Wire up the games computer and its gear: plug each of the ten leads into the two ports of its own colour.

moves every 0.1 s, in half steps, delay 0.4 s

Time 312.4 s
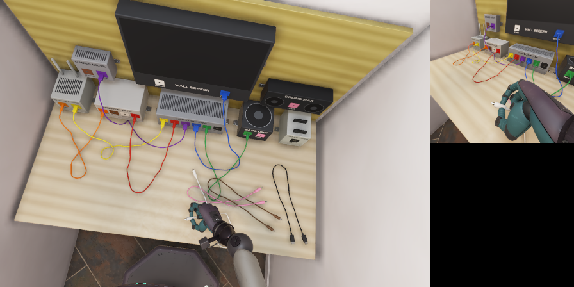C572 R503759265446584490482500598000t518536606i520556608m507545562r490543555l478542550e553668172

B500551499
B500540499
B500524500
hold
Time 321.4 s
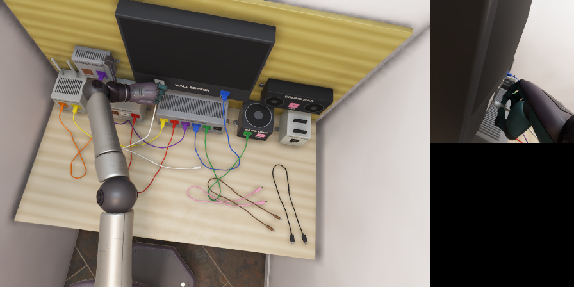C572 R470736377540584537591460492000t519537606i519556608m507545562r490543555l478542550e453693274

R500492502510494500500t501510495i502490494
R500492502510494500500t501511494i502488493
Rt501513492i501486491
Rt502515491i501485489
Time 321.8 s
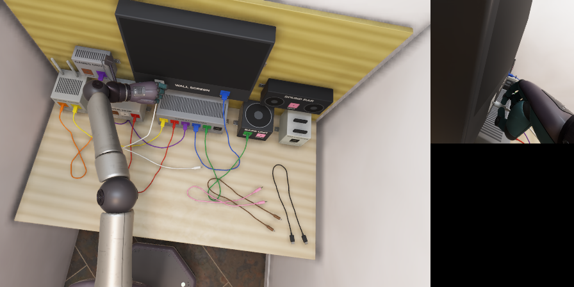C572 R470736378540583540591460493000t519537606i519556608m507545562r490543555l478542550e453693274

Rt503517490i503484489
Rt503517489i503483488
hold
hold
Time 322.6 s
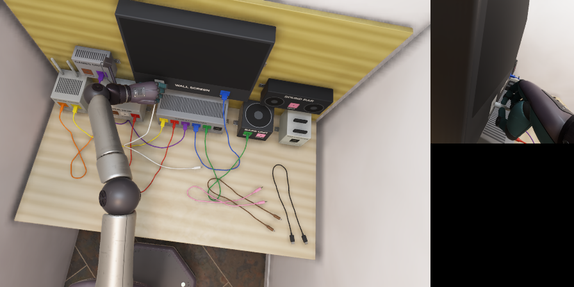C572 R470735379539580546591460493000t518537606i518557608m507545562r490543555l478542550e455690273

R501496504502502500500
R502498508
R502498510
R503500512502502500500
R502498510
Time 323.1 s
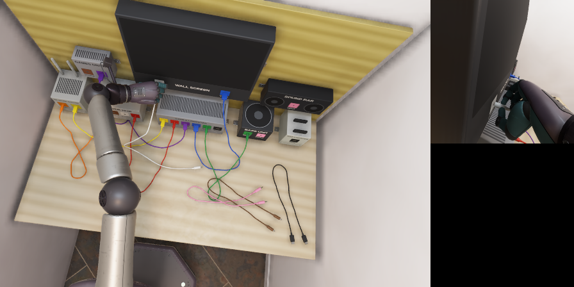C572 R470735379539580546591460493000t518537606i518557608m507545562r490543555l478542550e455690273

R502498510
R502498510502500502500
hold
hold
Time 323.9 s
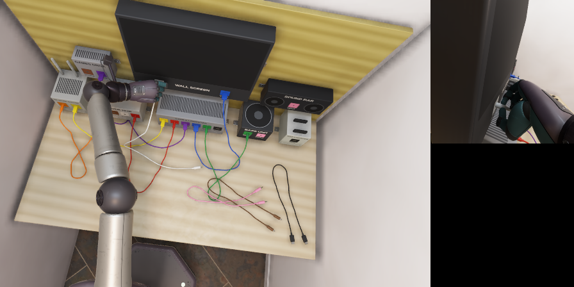C572 R470735380540580546591460491000t516537606i518557608m507545562r490543555l478542550e452694274

R502498502t501500500i500499500
R502498500t500498500i500502500
R504500499t500495501i499504500
Ri499504500
R503500495
R503498493t501499500i500502500m500499504r500498504l501498502
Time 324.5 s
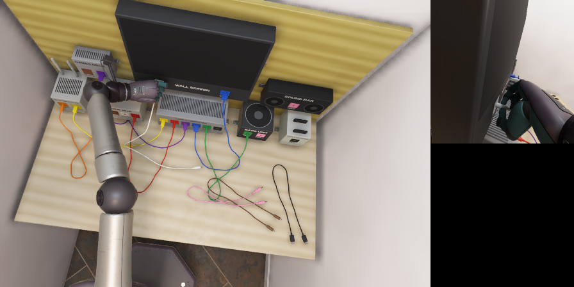C572 R470735380539579546591460490000t516537606i518557608m507545562r490543555l478542550e453694274

R500496492i500501499m500498507r500499503l501498505
R495488487m500499508r500498507
R491478479m500499507r500499504l500499506
R488470466m500500505
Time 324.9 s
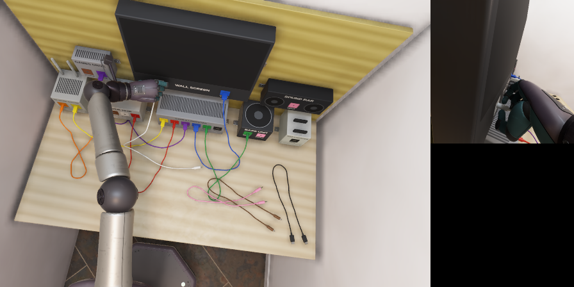C572 R470735381539579546591460491006t516532607i518562609m507545562r490543555l478542550e453693274

R486470450t501499500m500500502r500500502l500500504
R487472425m499501502r500500502
R488474404r500500502
R490478385m500500501r500500502
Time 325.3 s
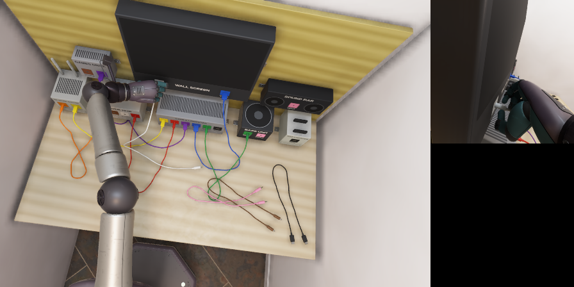C572 R469733379539579546591460491006t517532606i518562608m507543571r490541562l479539556e454691273

R495484378500500502500r500500502e550414441
R507502377502500508500
R524526382501500514500
R545556401503502522500
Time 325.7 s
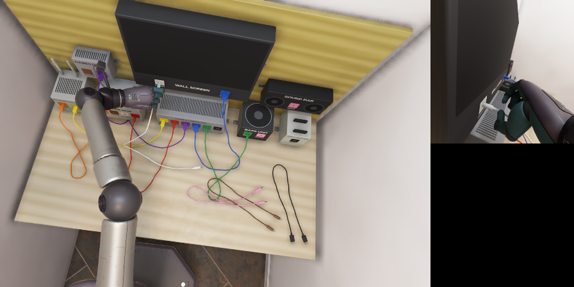C572 R467729370539579547591460491007t518531606i518563608m506544574r490541564l478539560e459680268

R560582421504502526500
R571598441505502530500
R575606452505500532500
R578608457508500533500
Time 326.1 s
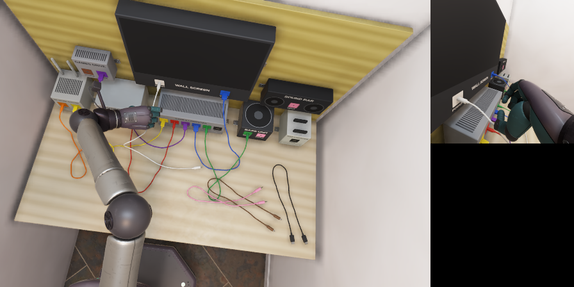C572 R467729351537580548592463491006t518531606i518563608m507543574r490540566l478539560e467666258

R579608461508500533500e581520477
R574602475507502529500e575530487
R566594491506502525500
R550576519504502519500
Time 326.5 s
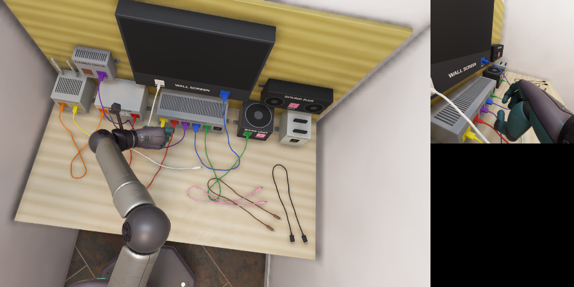C572 R476743340525583550597477489006t518531606i518563608m507543574r490540566l478539560e479663252

R537558545503500514500
R523538565
R516528572
R510518563
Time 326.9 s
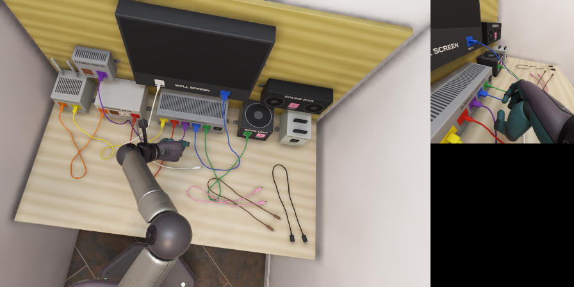C572 R488760336511584553599494488006t518531606i518563608m507543574r490540566l478539560e490667249

R507514550
R503506530
hold
hold
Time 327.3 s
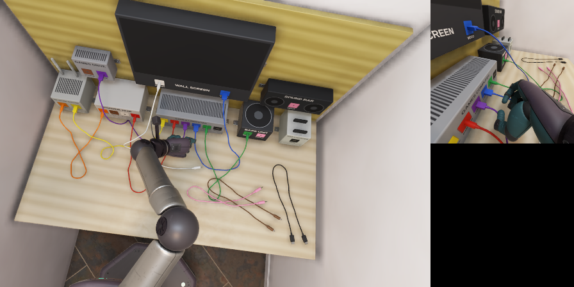C572 R493768345506584554599500488006t518531606i518563608m507543574r490540566l478539560e493675254

hold
hold
hold
hold
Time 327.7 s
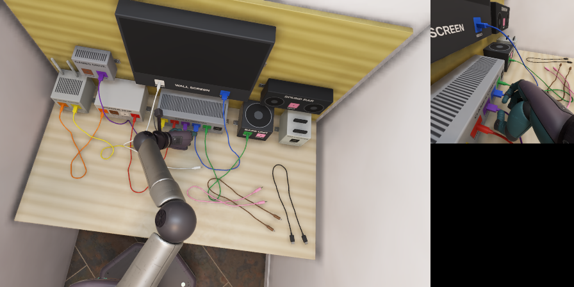C572 R493770351506584554599500488006t518531606i518563608m507543574r490540566l478539560e492680257

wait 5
R499508504
R500516508
R498522511
R500522508
R499522504
R500518500
R502512500
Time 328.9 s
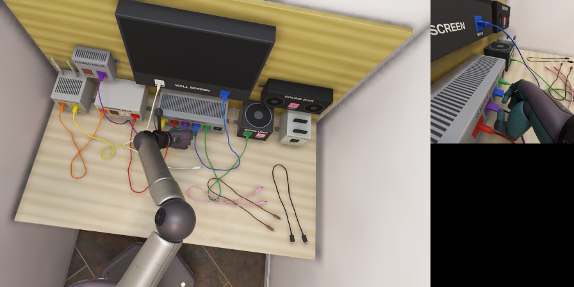C572 R493771353506584554599500488006t518531606i518563608m507543574r490540566l478539560e492681258

hold
hold
Rt500505500i501495500
hold
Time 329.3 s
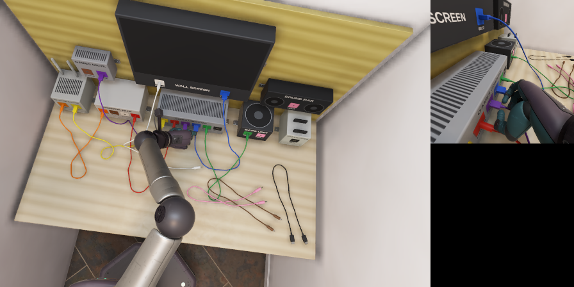C572 R493775354506584554599500488006t518531606i518563608m507543574r490540566l478539560e491683260

Ri501495500
R500498498t500498499i500499499
Rt501505496i501493496m500500499r500500499l501500499
Rt501512493i502487492m500500497r500500497l501500497
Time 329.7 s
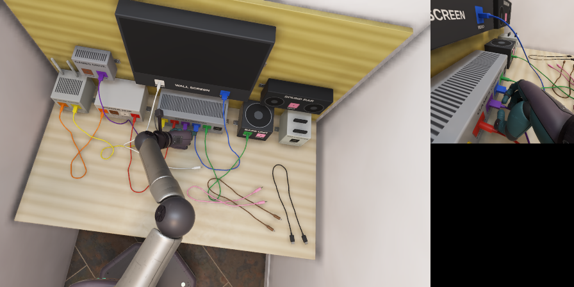C572 R493776354506584554599500488003t518533606i518560608m507543574r490540566l478539560e491684260

Rt502517490i503484489
Ri504484490m500500497r500500497l501500497
Rt502518489i504482489m500500497r500500497l501500498
Rm500500497l500500498
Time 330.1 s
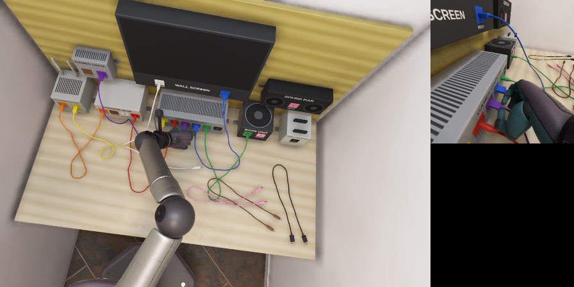C572 R493776354506584554599500488002t518533606i518559608m507543574r490540565l479539559e491684260

Rm500500497r500500497l500500498
Rm500500497l500500498
Rm500500497r500501497l500501498
hold
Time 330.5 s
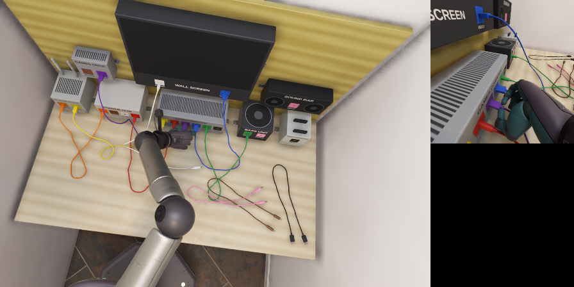C572 R493776354506584554599500488002t518534606i518559608m507543569r490540561l479540556e491684260

Rm500500497r500501498l500501498
R500498500
R501498506
R500496510m500502499r499501499l500501499
R501494514
R500494518
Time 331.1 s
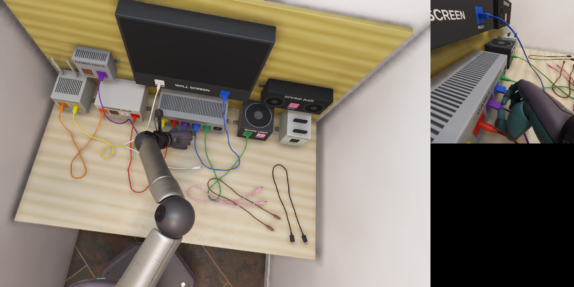C572 R493776354506584554599500488002t518534607i518559608m507544565r490541558l479541553e491684260

R499494523
R499496521
hold
hold
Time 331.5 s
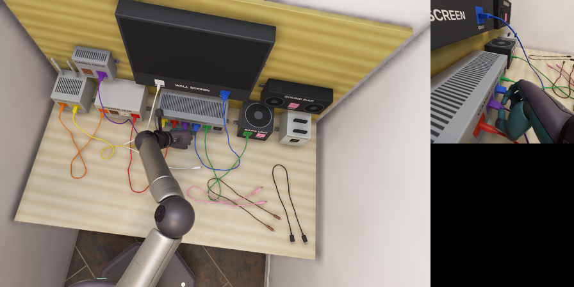C572 R494775354507584554599500488003t517534606i518559608m507545563r490542556l478542551e491684260

hold
R498496511t503510495i502490495
R499498506t501500500i500499500
R499498504t500498500i500502500
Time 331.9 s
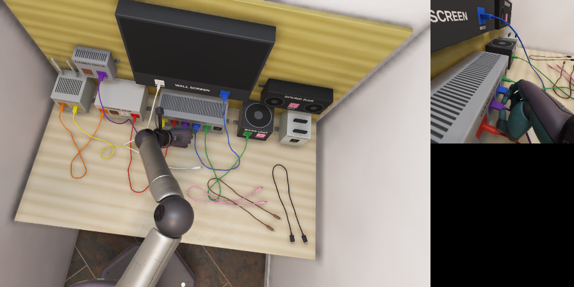C572 R494775355507584554599500488003t515534606i518560609m507545563r490542556l478542551e491685261

R498498502500500500500
hold
R499498496
hold
R501496494
R500488492
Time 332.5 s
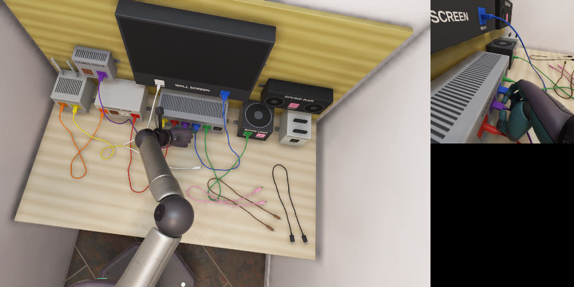C572 R494775356506584554599500488005t514533606i518561608m507545563r490542556l478542551e491685261

R501476487
R511468483501500504500
R524468478502500508500t501500500m500499502r500499502l500499501
R544478478501500514500t502500500m500498506r500500504l501498503
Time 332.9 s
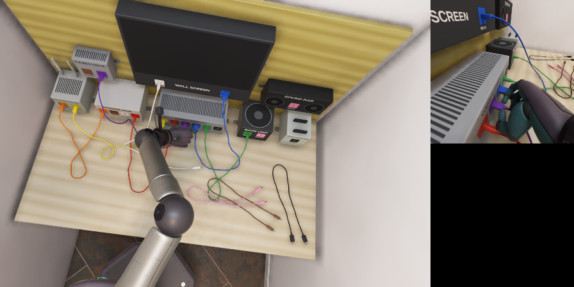C572 R494775355507584554599500488006t515532606i518562608m507545563r490542556l478542551e491685261

R557488479502500516500i500500499m500498507r500499503l501498506e552490459
R558496483502500516500t502500500m500499507r500499506
R548500487501500514500m500500506l500500502
R529500491r500500504l500500502
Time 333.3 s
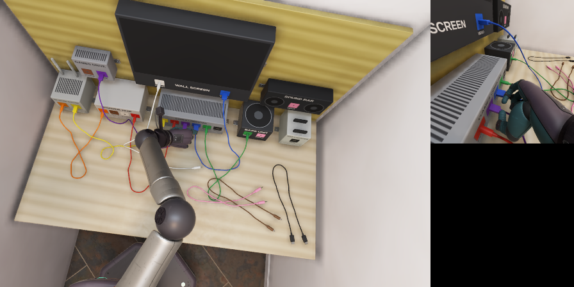C572 R495771353505584554599501488006t515532606i518562609m507545563r490542557l478542551e492681258

Ri500499500r500500502
R505498497r500500502l501499502
Rl500500501
Rl500500501
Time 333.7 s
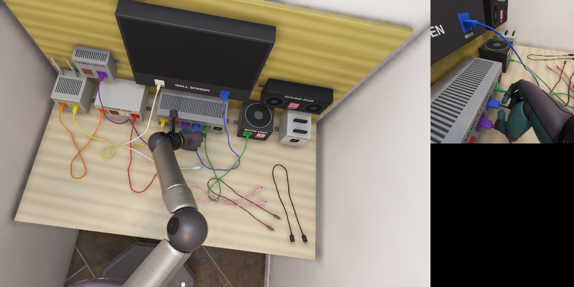C572 R503770350498584555599510488005t517532606i518562608m507543572r490540563l478540557e500679252

hold
hold
hold
hold
hold
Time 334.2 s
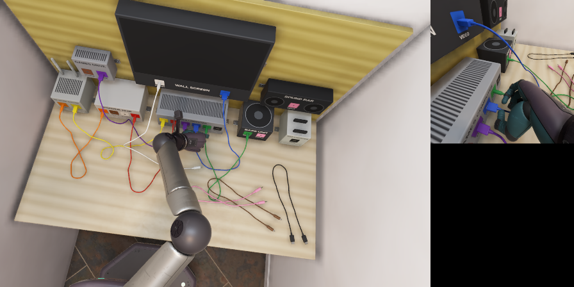C572 R505770350497584555599512488005t517532606i518561608m507543574r490540566l478539559e501679251

R499506504
R498516509500500502500
R498522509
R497524507
R498520502
R498518502
R500510500
hold
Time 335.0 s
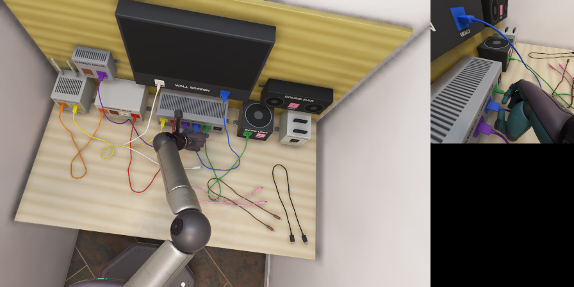C572 R505772351496583555598512488005t517532606i518561608m507543574r490540566l478539559e501681252

hold
R500500498t500505500i500495500
hold
Ri501495500
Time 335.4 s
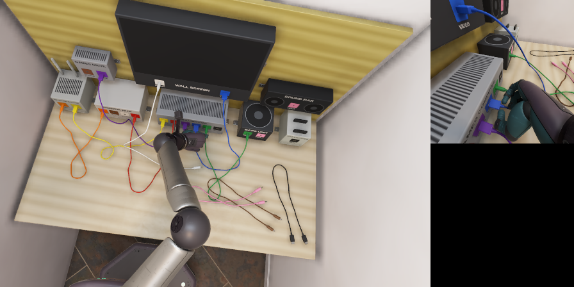C572 R504775352496583555598513488005t517532606i518561608m507543574r490540566l478539559e501683253

Rt501501499i501497499
Rt501508495i502490495m500500498r500500498l501500498
Rt502516490i503484490m500500497r500500497
Rt502519488i503483488m500500497l501501497
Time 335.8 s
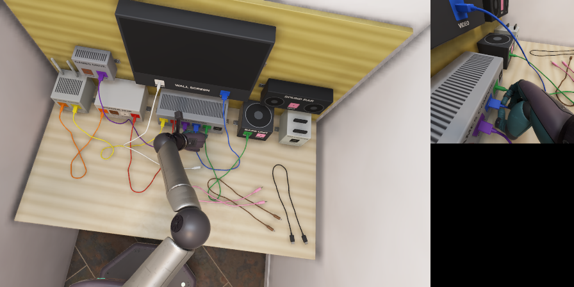C572 R504776352496583555598513488001t517535607i518558608m507543574r490540566l478539559e501683254

Rm500500497r500500497
Ri503482488m500500497r500500497l501500498
Ri503482488m500500497l500500498
Rm500500497r500500497l500500498
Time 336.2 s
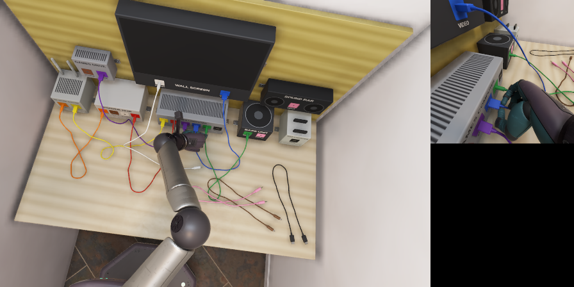C572 R504776352496583555598513488001t518535607i519557608m507543571r490540564l479539557e501683254

hold
Rt502519488m500500497r500501497l500501498
hold
hold
R501498504m500501498r500501498l500501498
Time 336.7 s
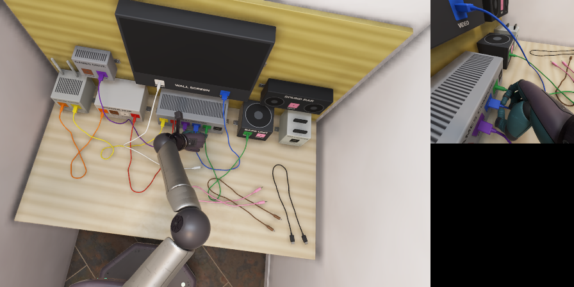C572 R504776352496583555598513488001t518535607i519557608m507543567r490540560l479540554e501683254

R500496508
R501496512
R500494516m500501499r499502499
R501494520
R501494524
R503494524502498500500
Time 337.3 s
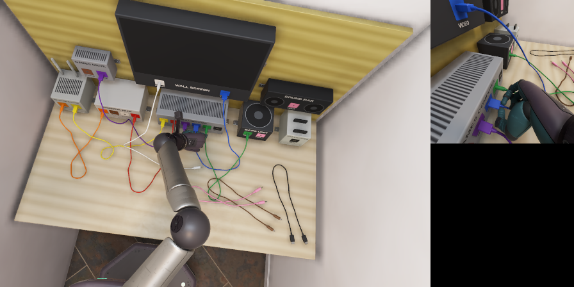C572 R504776352496584555598513488001t518535607i519557608m507544563r490542556l478542551e501684254

hold
hold
hold
R502496516t502518489i504484490m500500501r500500501l500500501
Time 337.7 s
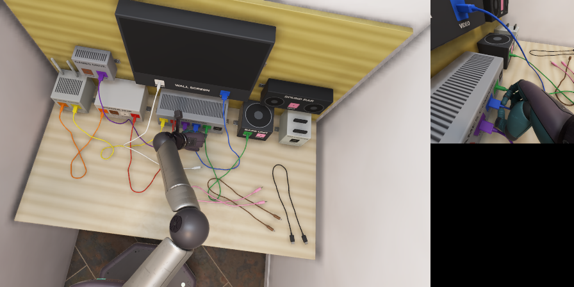C572 R504775352496584554598513487001t518535607i518557608m507545562r489543556l478542551e501684254

R502498510t501510494i502492495m500499505r500498504l501499504
R501498506t500501498i500501499m500498508r500498507l501498506
Rt500498500i500504501m500500506r500498508
R501496504i499505501m499501505
R500496502t499497500i499505502m499501503r500499503l500500502
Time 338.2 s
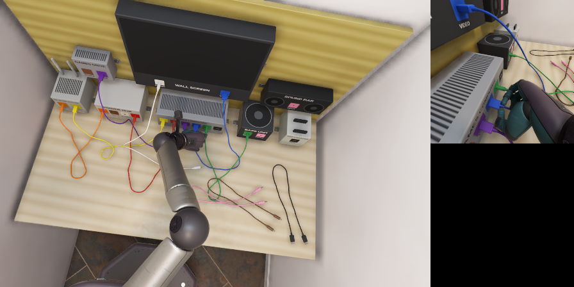C572 R504775352496583555598513488001t518535607i518557608m507545562r489543556l478542551e501684254

R500496500t500499500i499505502r500500502
R502496498i499504502m500500502l500500502
R502486491
R502476481i499504503m500499501
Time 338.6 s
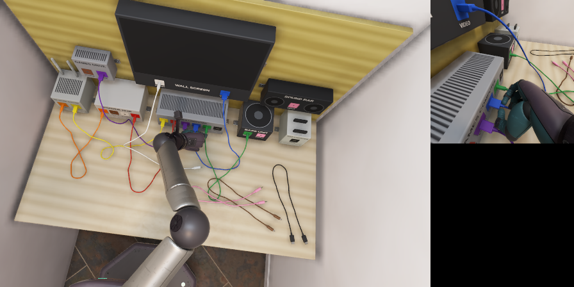C572 R504776352496583555598513488003t518533606i519558606m507544570r490540564l478540557e501684254

R498466466500504500500i500502502m500499501l501499501
R496464448500510500500i500498500
R490464422500520498500
R486466403500528498500i500497498
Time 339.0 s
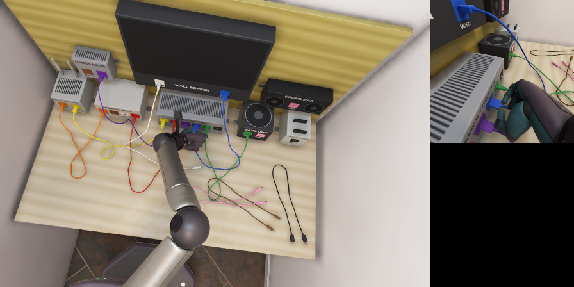C572 R504775352496583555599513488006t518532606i518563608m506545573r490540566l478540559e501683254

R484472395499538496500
R486478403499544496500
R487488423497548495500
R487496443497550495500e478504519
